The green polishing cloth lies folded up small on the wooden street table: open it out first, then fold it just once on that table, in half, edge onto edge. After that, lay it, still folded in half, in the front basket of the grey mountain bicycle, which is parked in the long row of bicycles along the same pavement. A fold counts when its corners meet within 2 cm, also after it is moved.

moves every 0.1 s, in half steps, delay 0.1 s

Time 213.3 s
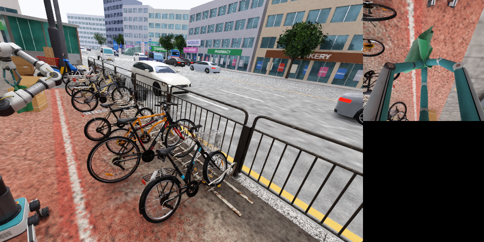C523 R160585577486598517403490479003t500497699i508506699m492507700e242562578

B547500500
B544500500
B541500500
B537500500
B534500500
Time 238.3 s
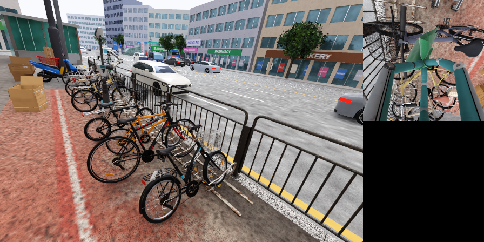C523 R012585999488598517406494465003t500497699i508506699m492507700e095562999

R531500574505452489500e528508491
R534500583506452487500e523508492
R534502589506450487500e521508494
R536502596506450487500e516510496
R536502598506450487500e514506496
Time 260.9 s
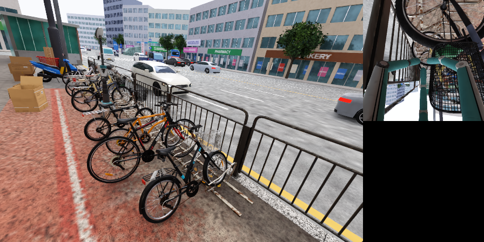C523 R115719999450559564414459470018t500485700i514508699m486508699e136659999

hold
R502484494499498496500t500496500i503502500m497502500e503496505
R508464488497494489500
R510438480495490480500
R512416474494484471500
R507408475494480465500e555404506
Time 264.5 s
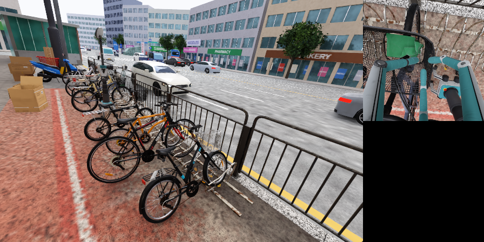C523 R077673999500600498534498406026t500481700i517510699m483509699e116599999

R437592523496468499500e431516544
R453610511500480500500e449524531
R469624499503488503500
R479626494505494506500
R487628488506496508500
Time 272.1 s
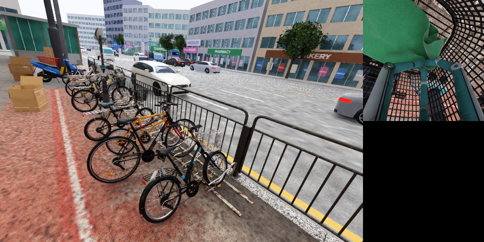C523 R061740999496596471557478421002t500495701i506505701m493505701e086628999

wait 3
R499496496
Rt500519493
Rt500512495i487491493m515490493
Rt500500498i498497497m503497497
Rt500491499i506502499m495502499
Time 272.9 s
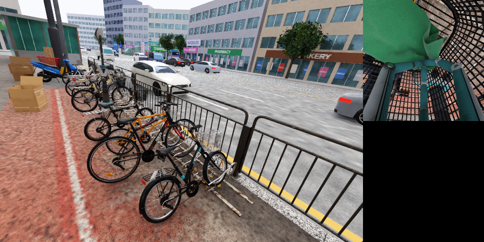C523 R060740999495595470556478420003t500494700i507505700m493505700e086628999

Rt500490499i507503499m493503499
Rt500491500i508504500m493503500
Rt500497500i503502500m497501500
hold
Rt500503499i496498499m504498499
Rt500507498i491495497m510495497
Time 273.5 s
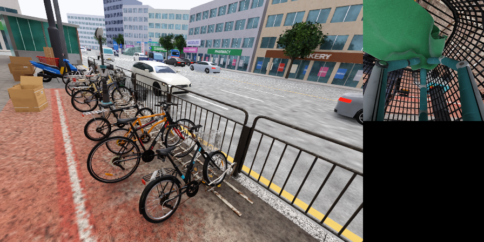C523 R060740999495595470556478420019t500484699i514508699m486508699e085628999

Rt500509497i489493496m512493496
Rt500506499i493496498m507496498
Rt500502500i497499500m503499499
Rt500500501i499500500m501500500
Ri500500501
Rt500499501i501501501m500500501
Rm499500501
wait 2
Rm500501500
Rt500498500i503502500m498502500
Rt500493501i507504501m493504501
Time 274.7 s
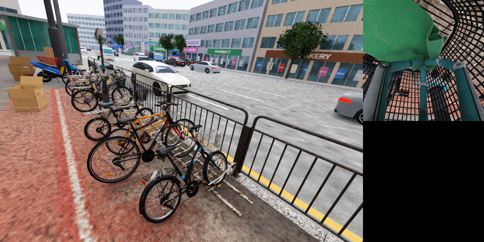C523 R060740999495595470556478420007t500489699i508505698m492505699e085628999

Rt500491501i509505501m491505501
Rt500493500
hold
Rm498501500
hold
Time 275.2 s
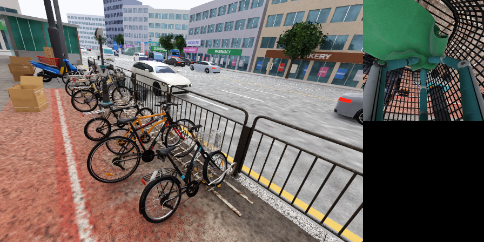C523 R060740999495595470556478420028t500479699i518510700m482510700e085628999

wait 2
R501480502508500500500
R505462512516502501500
R512440524527502500500
R514426531534502499500
R515416536534502497500
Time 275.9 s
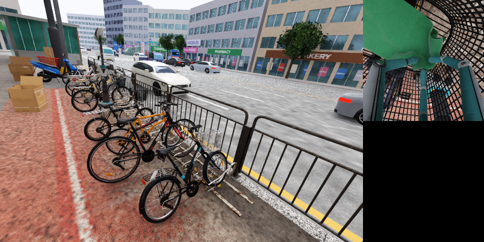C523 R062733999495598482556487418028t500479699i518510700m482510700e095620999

R513410535531504494500
R511404532523506494500
R509400528515506492500
R506398523507506492500
R503396518502504492500
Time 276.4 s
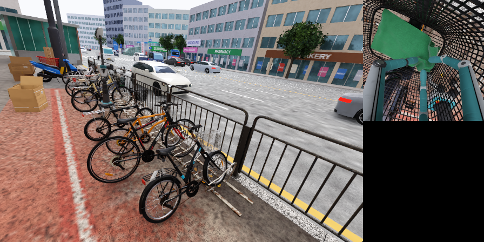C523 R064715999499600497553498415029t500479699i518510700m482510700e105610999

R504394516498504493500
R502394513495504494500
R502394513
R499394510497504497500
R500394506e492466506
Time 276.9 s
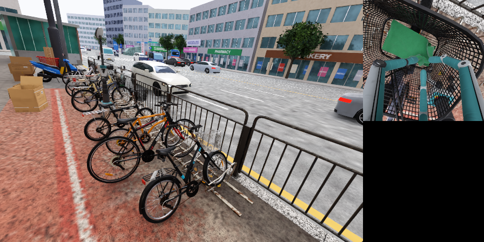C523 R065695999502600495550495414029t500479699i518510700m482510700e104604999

R501392502499502498500
R502392499499502498500
R505394497
R506400493
R507410492500502500500
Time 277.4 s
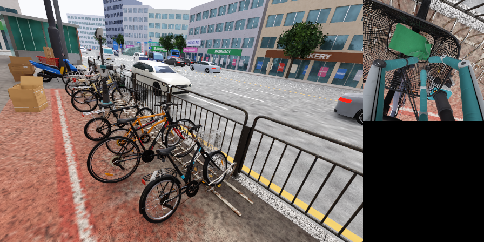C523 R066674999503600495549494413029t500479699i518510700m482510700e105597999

R502436492
R502464494
hold
hold
R499496496
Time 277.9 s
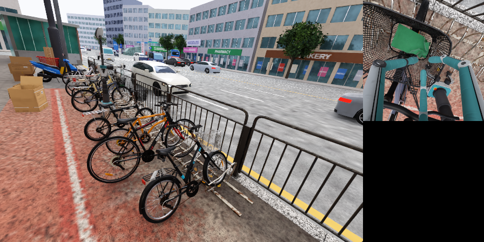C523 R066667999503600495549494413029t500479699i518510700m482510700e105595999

hold
R488504507502500499500
R469518526508498500500
R448532549514494502500
R432544568518492503500
R423548577520490504500
R419552583522492504500
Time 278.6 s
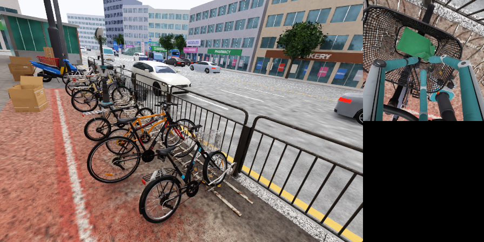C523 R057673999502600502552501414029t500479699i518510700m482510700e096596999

R417554584524492505500
R418554582524492503500
R423552577522492502500
R430546569520492502500
R446534551516494503500
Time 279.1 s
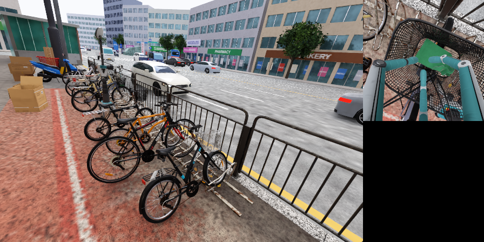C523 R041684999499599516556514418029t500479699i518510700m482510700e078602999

R469518528512496501500
hold
R498498499
hold
hold
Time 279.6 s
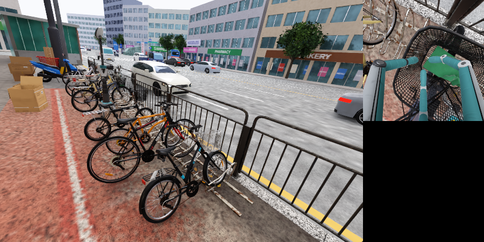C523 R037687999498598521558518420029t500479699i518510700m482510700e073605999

R509464484498502499500
R521430473494504500500
R534396456492504500500
R541382445490504499500e556444487
R550382436488506499500e562442481
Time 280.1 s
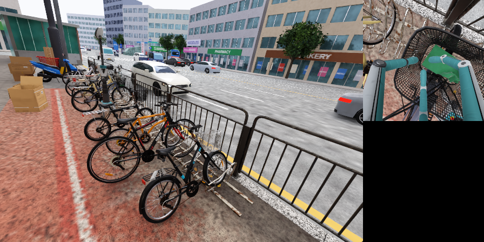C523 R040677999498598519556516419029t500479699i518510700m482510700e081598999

R556388429488506499500
R563398420486506498500
R567406415487506496500
R566418417487506496500
R558434423488504497500
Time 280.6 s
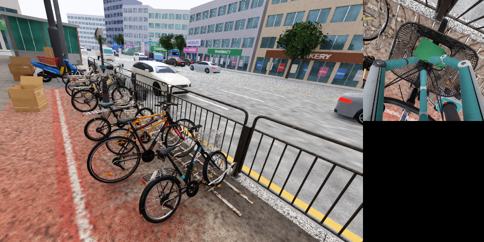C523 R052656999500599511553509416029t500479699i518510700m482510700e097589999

R540456447
R522476469
R508490488496500499500
R500496494
hold
